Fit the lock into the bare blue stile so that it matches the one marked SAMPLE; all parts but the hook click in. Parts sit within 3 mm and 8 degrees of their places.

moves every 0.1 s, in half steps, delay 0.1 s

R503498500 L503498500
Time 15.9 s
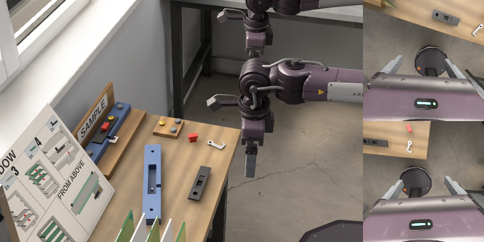C538 R548696563500600500510500599110e639641570 L540704483500600500510500599110e626641456

B502497498
B508489492
B516479483
B523469476
L495500511 B529460470
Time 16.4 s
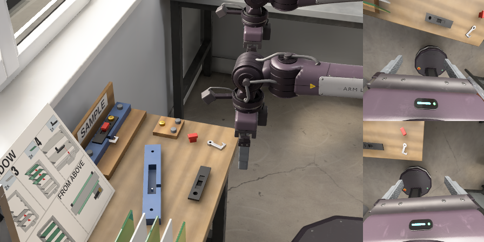C538 R547696572500600501514499599110e637641575 L535704492500600501514499599110e621641462

B534454465
B536451462
B535450462
B534452463
B531457467
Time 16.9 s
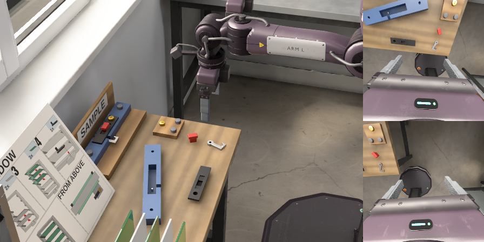C538 R540696615500600500527500596110e631641603 L518705538500600500527500596110e600641493

B527463471
B521471477
B514481485
B506491494
R503496491
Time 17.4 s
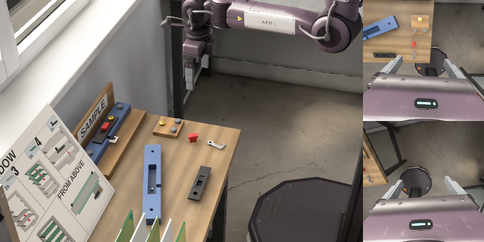C538 R540697642500600499536501593110e630641624 L511704568500600499536501593110e588641518

hold
hold
hold
hold
hold
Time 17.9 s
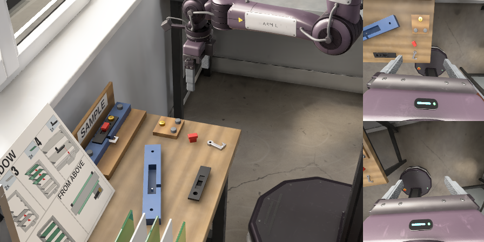C538 R541696641500600500536500593110e630641625 L511704566500600500536500593110e588641519

hold
hold
hold
hold
R500506500 L500504500
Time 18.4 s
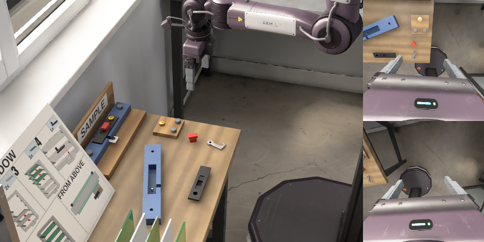C538 R541696641500600500536500593110e630641625 L511704566500600500536500593110e588641519

R500516500e497518500 L501516501e497518503
R503530500e497536500 L503530500e499536501
R503542500e497544500 L503542500e499544501
R501550499e496542499 L501550499e496542502
R501548499e496540499 L501550499e497540503
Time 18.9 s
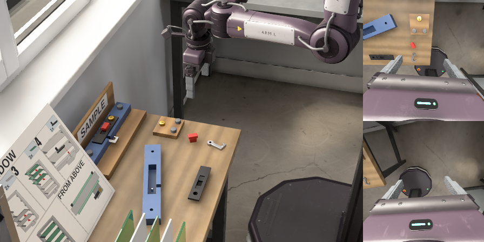C538 R541705641500600500536500593110e630647625 L511713567500600500536500593110e588647519

R501540499e497540500 L501542499e497540503
R501538499e497540500 L500536500e497540503
R503538500e497540500 L501536499e499540501
R503538500e497540500 L503538500e499540501
R501538499e496540502 L503540500e499540501
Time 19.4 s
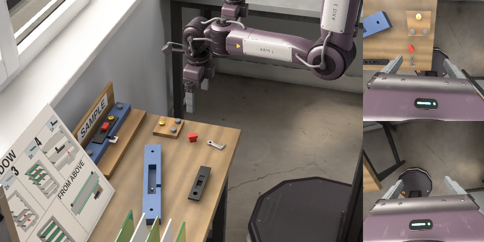C538 R541717641500600500536500593110e630658624 L511725566500600500536500593110e588659519

R501536499e496540502 L501538499e497540500
R500538500e497540500 L501538499e496540502
R501534501e497540500 L501532499e499540501
R503522500e497538503 L501522501e499538501
R501508499e497520503
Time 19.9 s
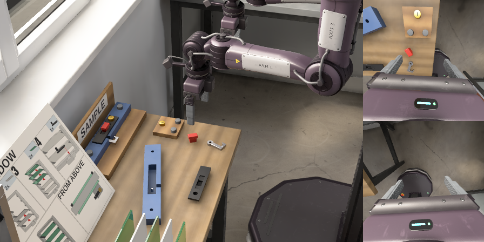C538 R541727641500600500536500593110e630670625 L511735566500600500536500593110e588670519

L501500499
hold
hold
hold
L510502490500504500460
L521504478500508500460
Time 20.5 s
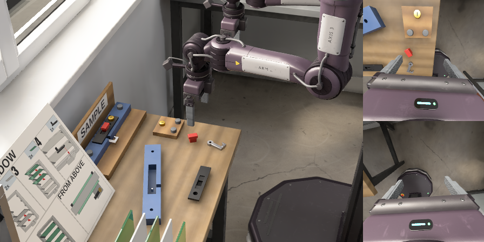C538 R540727641500600500536500593110e630672625 L511735566500600500536500593110e588672519

L532506464500516500460
L544510451500522500500
L552512442500524500500
L555514439500526500460
L548524446500524500460
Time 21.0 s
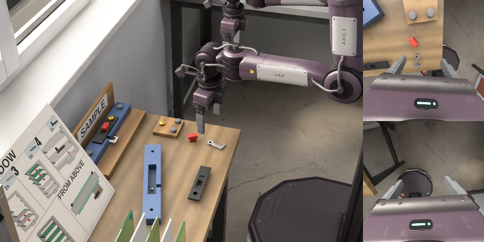C538 R541727641500600500536500593110e630672625 L521738556500600500550500586084e599671512

L536536459500518500500
L521534478
L507526493500502500500
L501514499
L501506499
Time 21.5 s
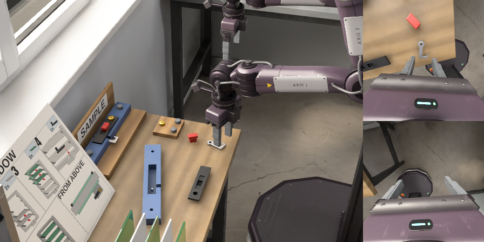C538 R540727641500600500536500593110e629672625 L529746547500600500562500579044e607668509

hold
L503500500
hold
hold
L500508500
L501518499
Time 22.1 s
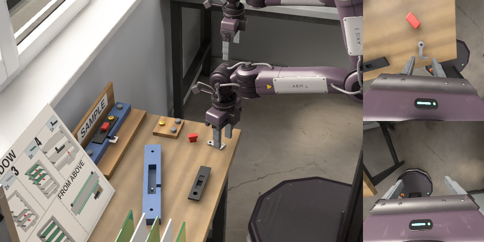C538 R540727641500600500536500593110e629672625 L529747547500600500562500579044e607668508

L501522499
L500520500
L501512501
hold
hold
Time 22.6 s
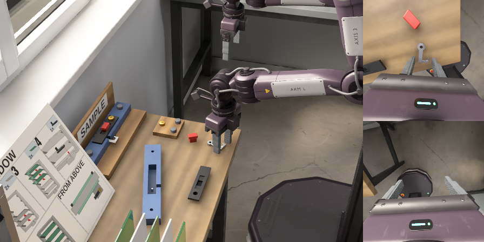C538 R540727641500600500536500593110e629672625 L528752547500600500562500579044e606669509

L501500499500500500460
L501500499500500500460
L501500499500500500460
L503498500
L503498500500500500471
hold
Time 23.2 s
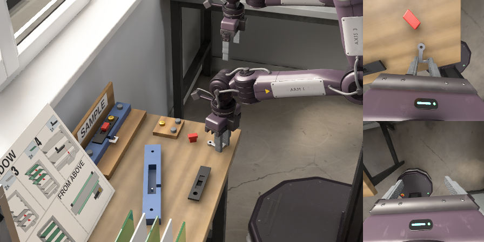C538 R540727641500600500536500593110e629672625 L529752547500600500562500579026e606669509

L501498499
L500486500
L497472497
L483462481499492501500
L465460461497482503500
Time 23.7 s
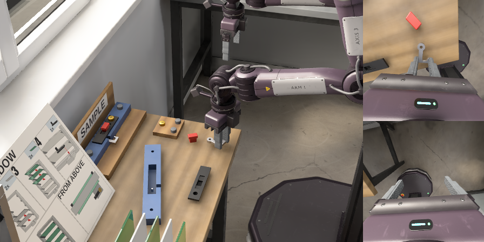C538 R540727641500600500536500593110e629672625 L528748546500600500561500579026e606668509

L449470446496472504500
L438482435493468504500
L435490429492468503500
L433490431492468503500
L436488431492466503500
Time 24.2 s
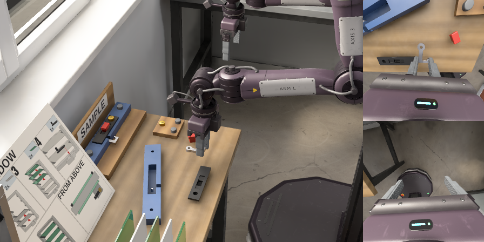C538 R540727641500600500536500593110e629672625 L512742529498600494537506593026e601670511

L437486429492466503500
L437486429492466503500
L439490434493468502500
L443502441493472502500
L453514450493476502500
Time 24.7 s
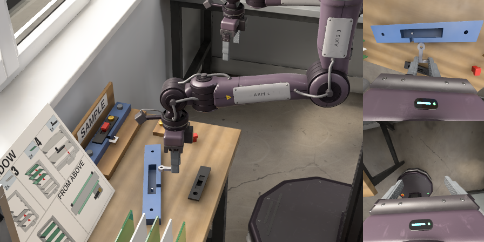C538 R540727641500600500536500593110e630672625 L494739510500599487506513599026e585672511

L474520470496484502500
L494520489
L501514499
hold
L501500501
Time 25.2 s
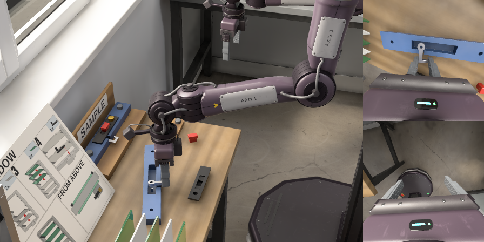C538 R540727641500600500536500593110e630672625 L489744505501599484496516599026e577671510

hold
hold
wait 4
L504496501
hold
hold
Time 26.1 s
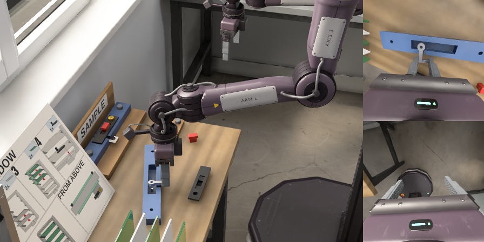C538 R540727641500600500536500593110e630672625 L489744505501599484497516599026e577671510

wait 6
L501502501
L501508501
L501508501
L500504500
L501500501
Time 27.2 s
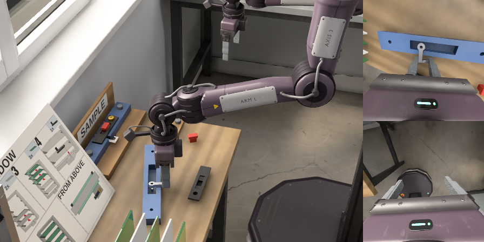C538 R540727641500600500536500593110e630672625 L489746505501599484497516599026e577671510

L503500503501500501500
L503500503510500501500
L501500501518500501500
L501502501520500500500
L503506500517500500500
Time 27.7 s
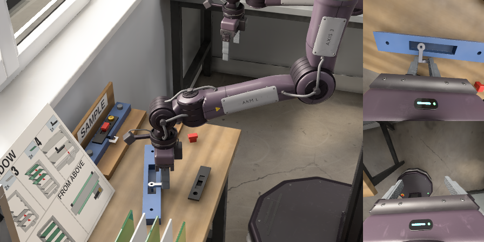C538 R540727641500600500536500593110e630672625 L489747505500600494496506600026e577672514

L503508500510500501500
L503510500
hold
hold
hold
L503502500
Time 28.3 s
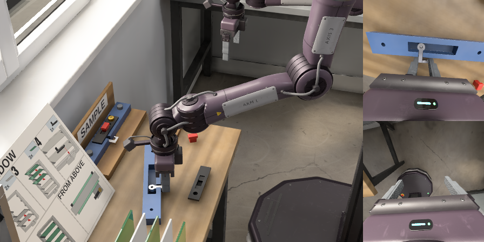C538 R540727641500600500536500593110e630672625 L489749505500600500497500600026e576672518

L503506500
L501506501
L501504501500500500512
hold
hold
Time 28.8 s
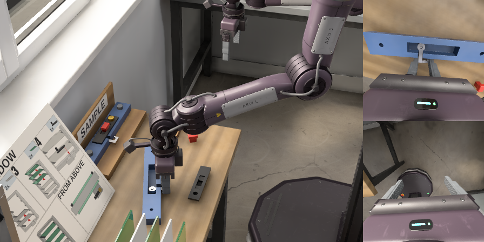C538 R540727641500600500536500593110e630672625 L489751505500600500497500600026e576672518

hold
hold
L503484500
L503468500500496500508
L514458502500480500500
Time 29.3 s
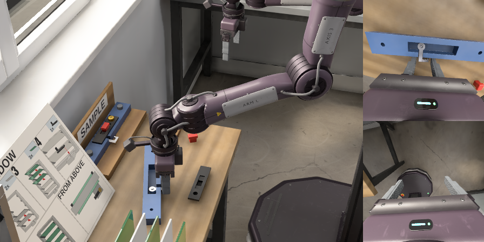C538 R540727641500600500536500593110e630672625 L489748505500600500496500600045e576672518

L526456505500464500500
L534468505500452500500
L537482505500446500500
L537488505500446500500
L534490505500444500500
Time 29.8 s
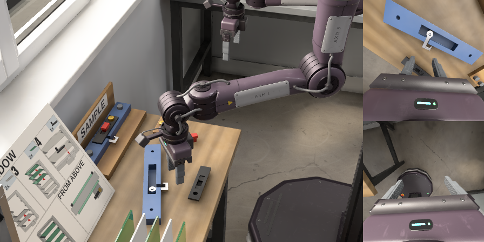C538 R541727641500600500536500593110e630672625 L497740506500600500457500590046e584672521

L534492505500444500500
L537492505500446500500
L538494503500446500500
L537496505500446500500
L534504505500448500500
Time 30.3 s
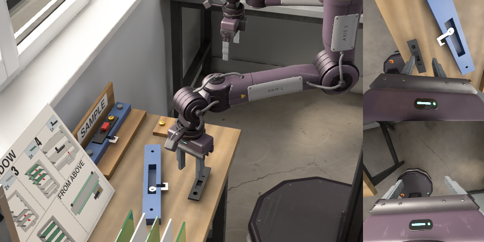C538 R540727641500600500536500593110e630672625 L506738507500600500417500556046e593672523

L530514503500454500500
L520522502500470500500
L510526501499488499500
L504518501500496500500
L501506501
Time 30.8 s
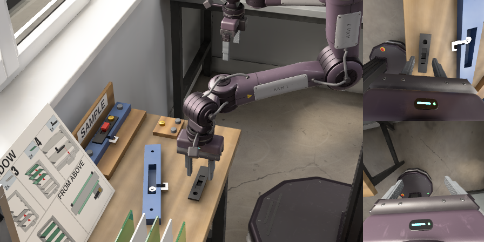C538 R540727641500600500536500593110e629672625 L512743508500600500404500529046e596671527

L503502500500500500500
L503500500
hold
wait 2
Le503502491
hold
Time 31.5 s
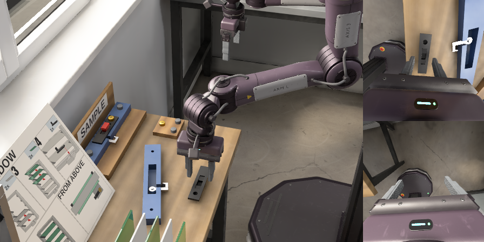C538 R540727641500600500536500593110e630672625 L512744508500600500404500529046e596671528

Le507500487
hold
L501506499e503500491
L501518501e498500496
L503524500
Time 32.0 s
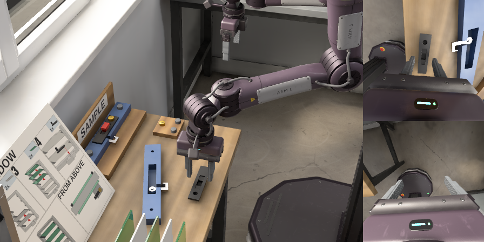C538 R541727641500600500536500593110e630672625 L511744508500600500404500529046e598671525

L503522500500500500460
L501514501500500500460
L500504500501500501460
hold
hold
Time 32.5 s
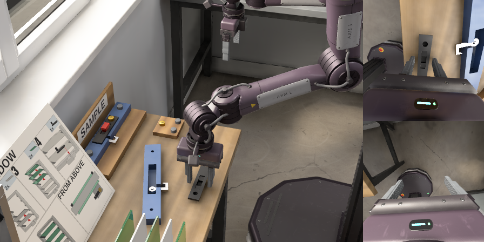C538 R540727641500600500536500593110e629672625 L511749508500600500404500529045e597671526

L503498500500500500470
hold
L501488499500502500500
L499474499499506499500
L494464500499518499500
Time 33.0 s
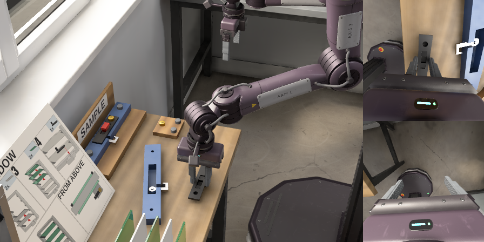C538 R540727641500600500536500593110e630672625 L512749508500600500404500529029e597671526

L489462500500536497500
L484468499500548497500
L482478502500554497500
L480484500499556499500
L480490500497554497500
